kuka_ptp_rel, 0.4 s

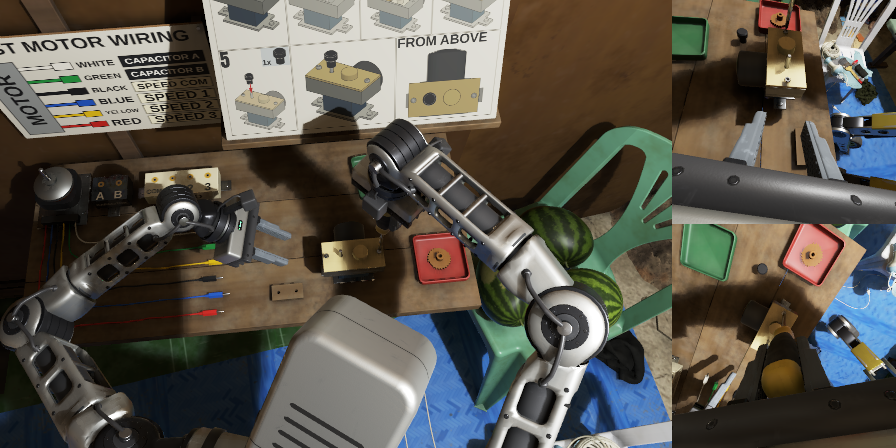R joints 124 12 -110 73 -57 90 86, 482 -42 1015, 2 -1 -100, -51 -86 0, 29. L joints 55 56 -50 108 -75 68 -42, 441 131 888, 9 -73 -68, -99 -13 0, 40. Torso joints 302. Base. Camera 77 -43 1860, 40 8 -91, 20 -98 0

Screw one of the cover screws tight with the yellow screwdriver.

R: PTP_REL {A1 -4.98, A2 1.90, A3 7.89, A4 0.05, A5 -5.90, A6 3.85, A7 -49.24}
R: GRIP(18.8)
